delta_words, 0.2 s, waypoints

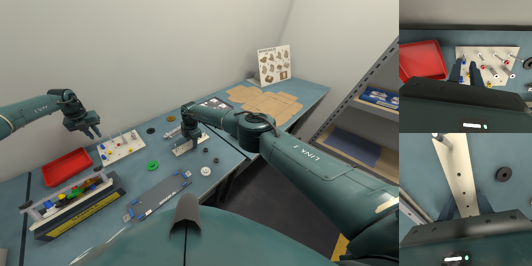R -42 530 466, -1 100 0, 61 0 -79, 48. L -497 451 446, -3 100 7, 89 -1 45, 20. Base. Camera 543, 0 70 72, 100 0 0

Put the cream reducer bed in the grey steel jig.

R left 1 up 12 near 4 close 10 B500500500
